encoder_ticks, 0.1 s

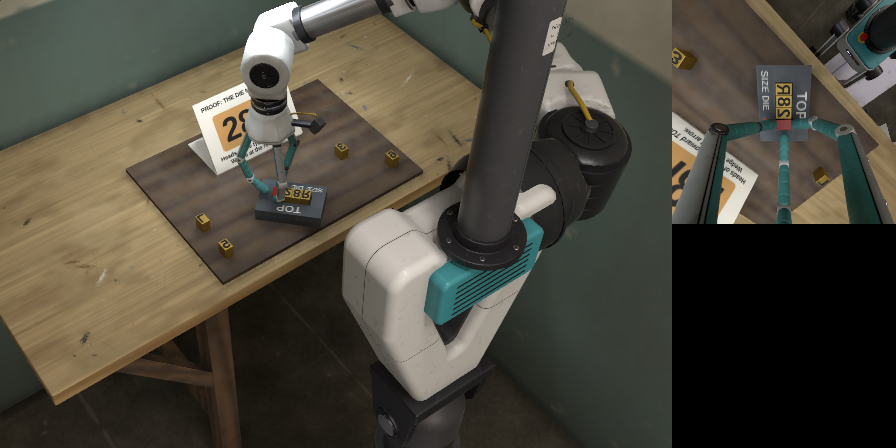R joints 96 30 -122 83 -82 62 124, 552 -118 851, 0 0 -100, -27 96 0, 20, tips 0 -18 199, 16 10 199, -10 6 198. Torso joints 410. Base. Camera -389 467 2010, 52 -41 -75, -59 -81 3
3135,2393,659,2991,1119,2749,3457,20,0,-18,199,16,10,199,-10,6,198,410,0,0,2048

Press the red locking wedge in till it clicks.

3138,2393,660,2993,1120,2751,3458,17,0,-17,199,15,9,199,-10,6,198,410,0,0,2048
